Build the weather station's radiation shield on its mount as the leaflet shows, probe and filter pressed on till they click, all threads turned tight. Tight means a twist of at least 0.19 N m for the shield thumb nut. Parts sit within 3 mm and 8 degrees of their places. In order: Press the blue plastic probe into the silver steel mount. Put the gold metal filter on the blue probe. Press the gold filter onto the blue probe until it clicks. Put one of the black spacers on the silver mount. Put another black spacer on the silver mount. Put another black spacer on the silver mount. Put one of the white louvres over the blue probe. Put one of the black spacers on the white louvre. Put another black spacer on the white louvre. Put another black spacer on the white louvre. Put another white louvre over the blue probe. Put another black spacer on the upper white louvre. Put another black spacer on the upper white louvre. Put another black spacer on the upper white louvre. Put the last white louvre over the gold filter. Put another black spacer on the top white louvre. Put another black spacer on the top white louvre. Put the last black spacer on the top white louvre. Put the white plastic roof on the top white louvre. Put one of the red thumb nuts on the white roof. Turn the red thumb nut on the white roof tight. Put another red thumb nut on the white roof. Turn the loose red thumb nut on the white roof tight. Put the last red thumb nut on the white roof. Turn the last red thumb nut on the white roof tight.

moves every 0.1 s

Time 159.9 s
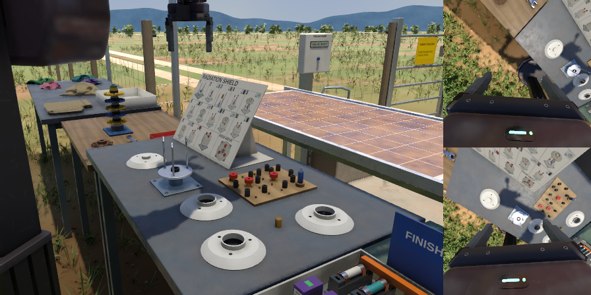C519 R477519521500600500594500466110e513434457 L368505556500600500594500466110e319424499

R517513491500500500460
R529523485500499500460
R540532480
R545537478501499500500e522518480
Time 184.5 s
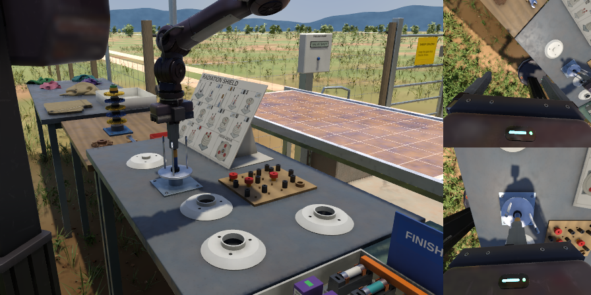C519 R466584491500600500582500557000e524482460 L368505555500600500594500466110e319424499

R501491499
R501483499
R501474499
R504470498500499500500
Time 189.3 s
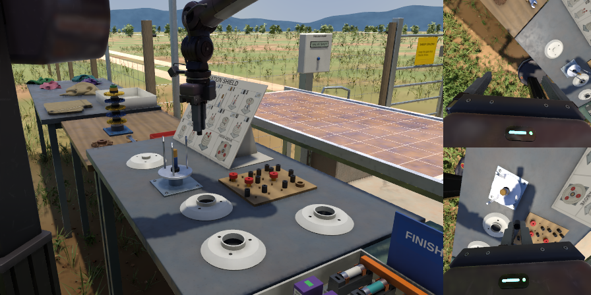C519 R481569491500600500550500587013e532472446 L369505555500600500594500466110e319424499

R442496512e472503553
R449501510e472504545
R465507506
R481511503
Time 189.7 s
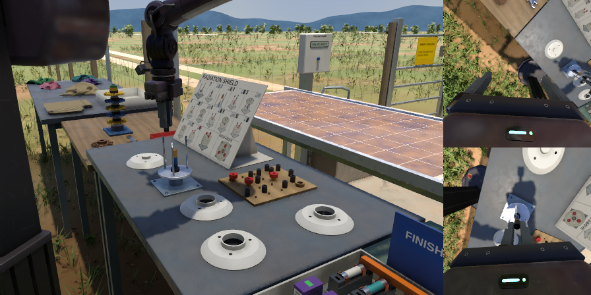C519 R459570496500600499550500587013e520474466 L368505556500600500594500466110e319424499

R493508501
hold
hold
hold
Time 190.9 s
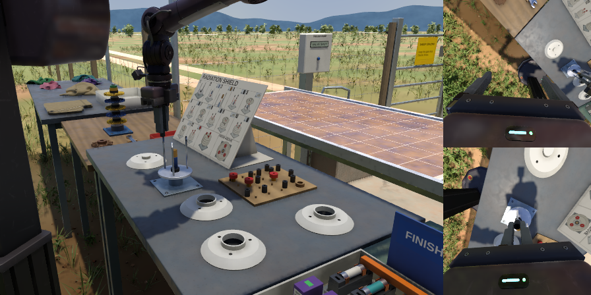C519 R458573496500600499550501587013e519476467 L368505555500600500594500466110e319424499

R501502499
R501503499
R500503499
hold
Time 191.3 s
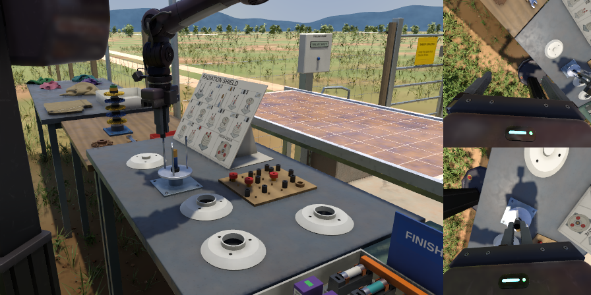C519 R458574496500600499550500587013e519477467 L368505555500600500594500466110e319424499

hold
hold
R500507499
R500517499
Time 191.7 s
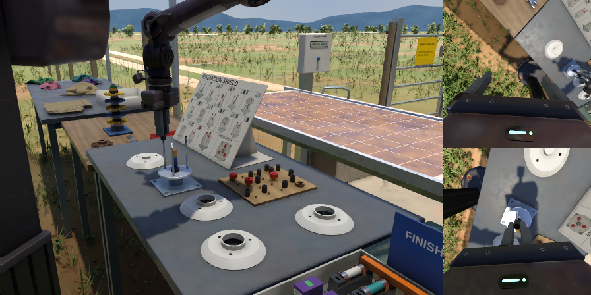C519 R458577496500600499550501587013e519477467 L368505555500600500594500466110e319424499

R500526498
R500532499
R500534499
R500532499501500500500e494515503
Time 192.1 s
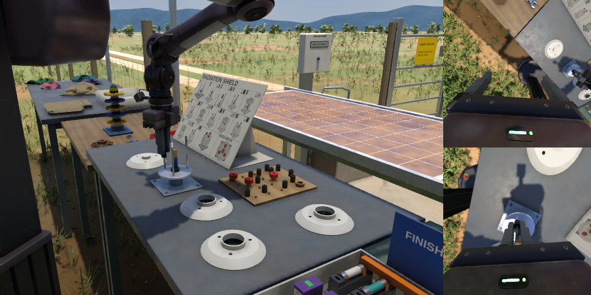C519 R458591496500600499550501587013e517485468 L369505556500600500594500466110e319424499

R500524499
R500515498501500500511
R500507498
R500503499
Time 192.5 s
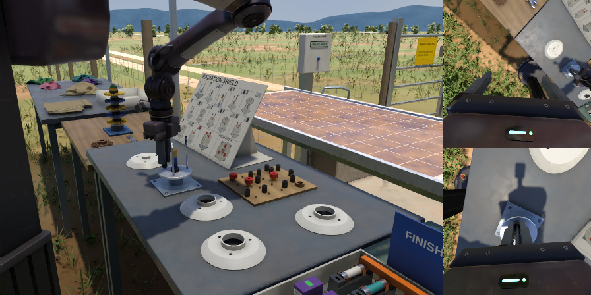C519 R458597496500600500550500587020e515489469 L368505555500600500594500466110e319424499

R500501499
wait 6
R501500499
hold
R501499498
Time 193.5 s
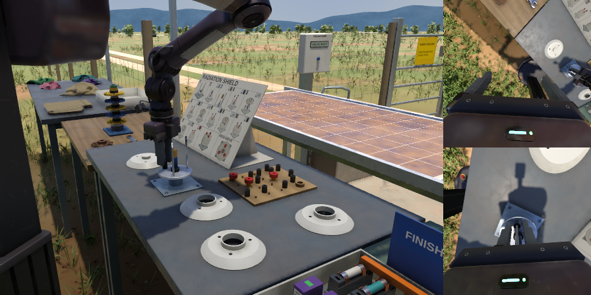C519 R458597496500600500550500587024e515489469 L368505555500600500594500466110e319424499

R501499498
hold
R500498499
R500491499
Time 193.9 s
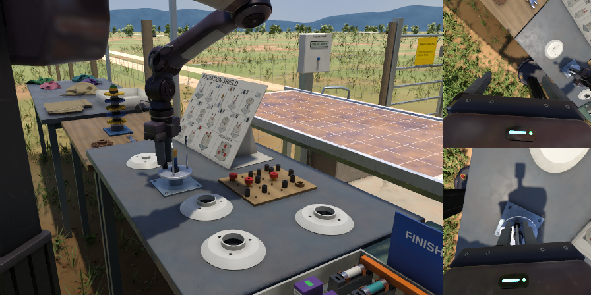C519 R458597496500600500550500587024e515489469 L368505555500600500594500466110e319424499

R500480499
R500463499
R501451498e507472498
R502453498
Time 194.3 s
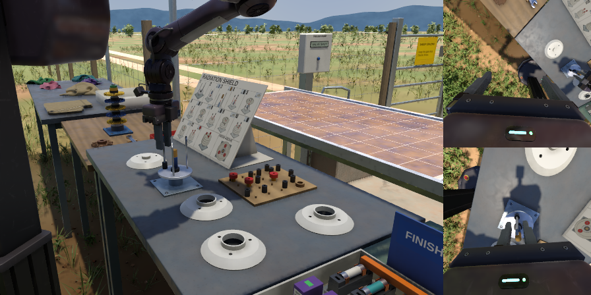C519 R458582496500600501550499587024e518481468 L368505555500600500594500466110e319425499

R505462496
R519475490
R535488484
R547498478
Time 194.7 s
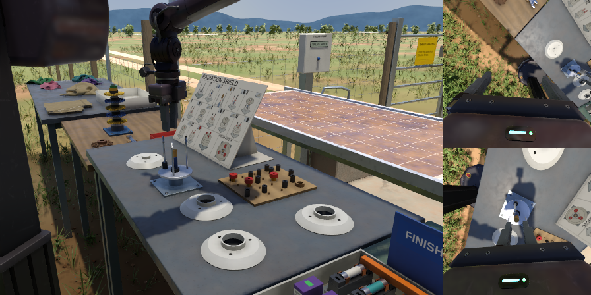C519 R466571493500600500550500587024e526474458 L368505556500600500594500466110e319425499

R553504475
R554511474e521499446
R553516475
R550522476
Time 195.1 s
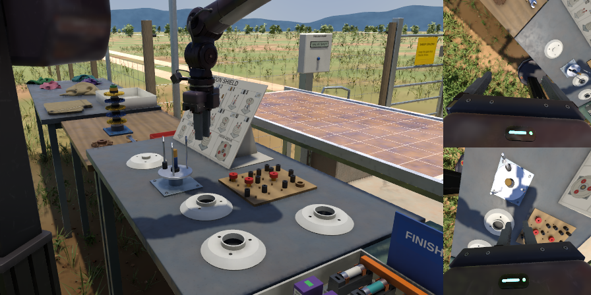C519 R490575482500600501550500587024e536474433 L369505555500600500594500466110e319424499

R547527477
R544532480
R540536481
R533535484
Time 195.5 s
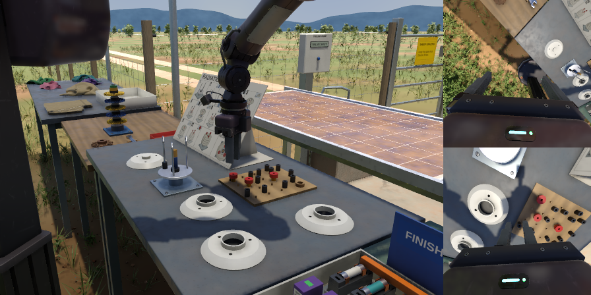C519 R510589473500600500550500587024e538478418 L369505555500600500594500466110e319424499

R525532488
R515526493
R506520496
R501510498
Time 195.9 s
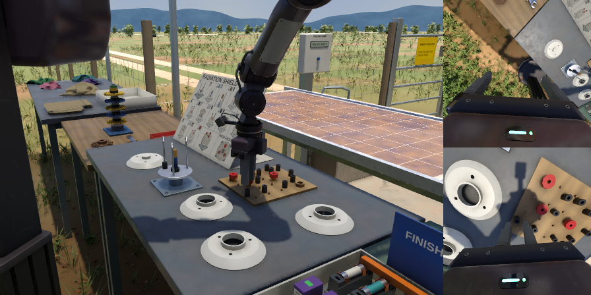C519 R518602469500600500550500587024e538481418 L369505555500600500594500466110e319424499

R499502499
hold
hold
hold
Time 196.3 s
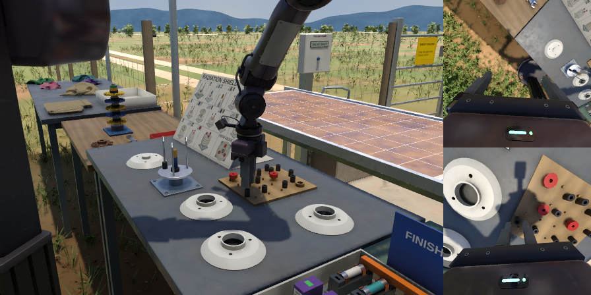C519 R517602469500600500550500587024e537481418 L369505555500600500594500466110e319424499

hold
R499499501
R498499501
hold
hold
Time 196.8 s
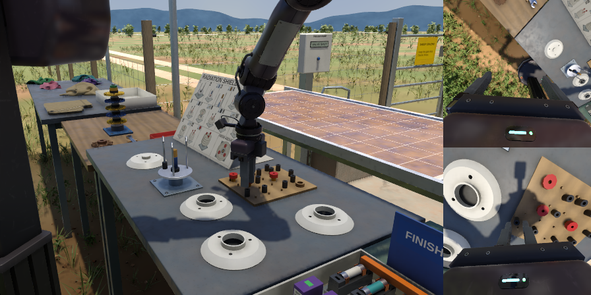C519 R517602469500600500550500587024e537481418 L369505555500600500594500466110e319424499

hold
R499504498
R499509498
R500510499
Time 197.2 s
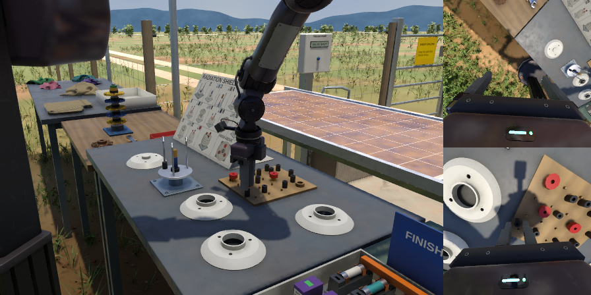C519 R517605469500600500550500587024e537482419 L369505555500600500594500466110e319424499

R500509499500501500476
R499506499
R499503499
hold
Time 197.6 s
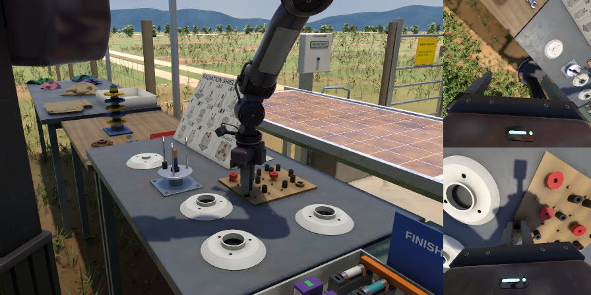C519 R517608469500600500551500586014e537483421 L369505555500600500594500466110e319424499

hold
hold
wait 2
R500490499
R498478499
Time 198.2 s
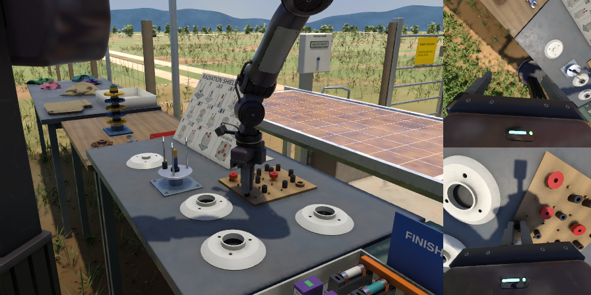C519 R517606469500600500551500586013e537483420 L369505555500600500594500466110e319424499

R489464502
R478454505
R468452507
R460455509
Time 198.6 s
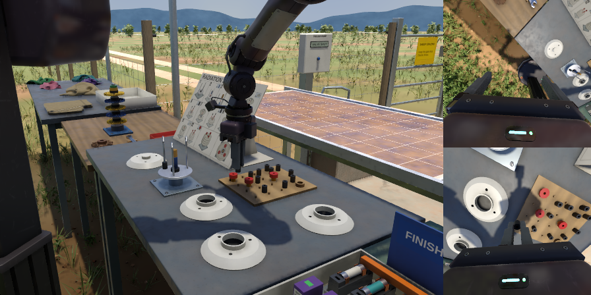C519 R509588471500600501551499586013e538478415 L369505555500600500594500466110e319424499

R454459511
R451463512e497492539
R448470512e495490549
R446478512e489494556
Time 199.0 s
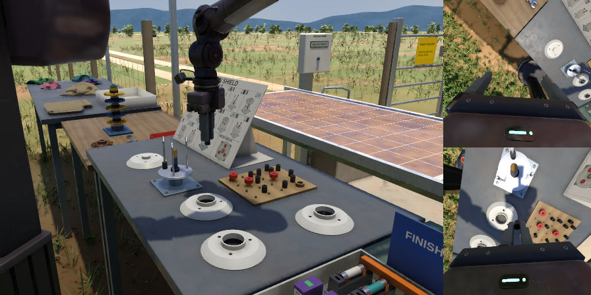C519 R488572477500600501551499586013e537475430 L369505555500600500594500466110e319424499

R446488512e483498560
R449497511e478495560
R466506507e481497542
R483511503e489503521
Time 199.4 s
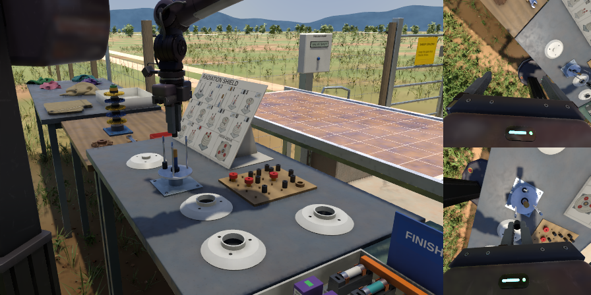C519 R467570482501600500551500586013e529473453 L368505556500600500594500466110e319424499

R494509499e496506507
R500502498500500500500e500503502
hold
hold
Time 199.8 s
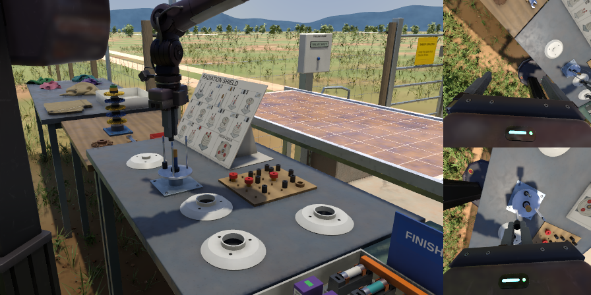C519 R466572482500600500551500586013e528475455 L369505555500600500594500466110e319424499

hold
hold
R500500499
R501500499
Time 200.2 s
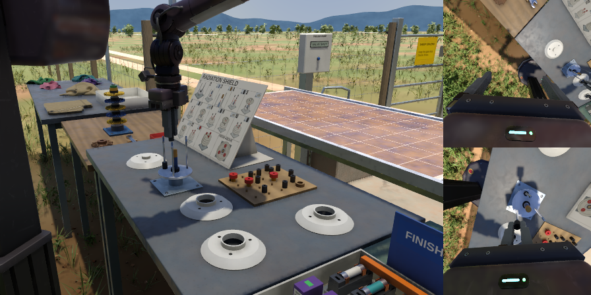C519 R466572482500600500551500586013e528475455 L368505556500600500594500466110e319424499

R501500498
hold
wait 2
R500500499
R500501499
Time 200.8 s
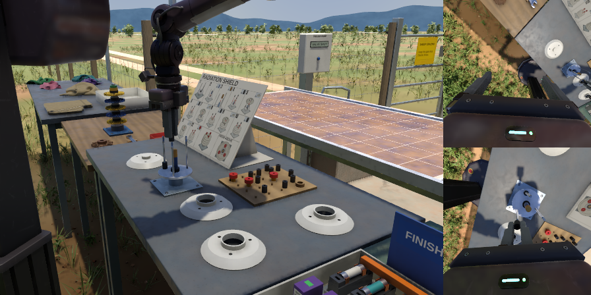C519 R466572482500600500551500586013e528475455 L369505555500600500594500466110e319424499

R500502499
hold
R500501499
R500501499
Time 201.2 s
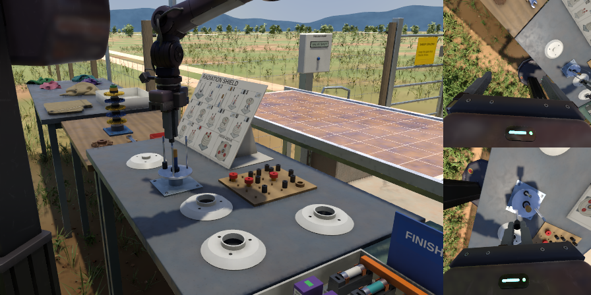C519 R466573482500600500551500586013e528475455 L369505555500600500594500466110e319424499

R500502499
R500503499
hold
hold
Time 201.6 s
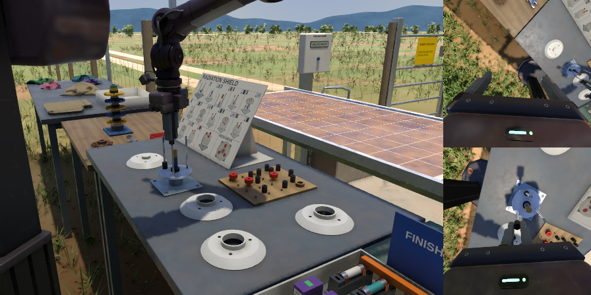C519 R466574482500600500551500586013e528476455 L369505555500600500594500466110e319424499

hold
R500508499
R500517499
R500525498
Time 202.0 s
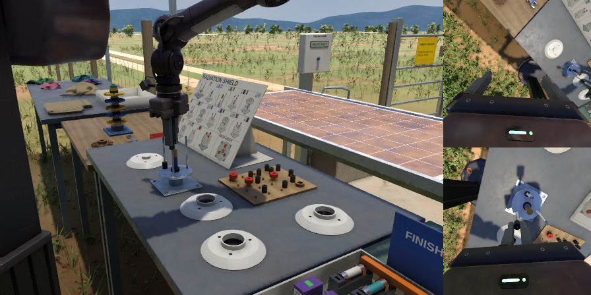C519 R466579482500600500551500586013e527478456 L369505555500600500594500466110e319424499

R500531499
R500534499
R500532499e495514505
R500524499
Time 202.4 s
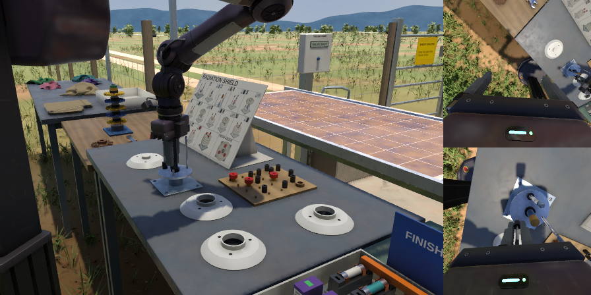C519 R466594482500600500551500586013e525486458 L369505555500600500594500466110e319424499

R500515499501500500511
R500508498
R500503498
hold
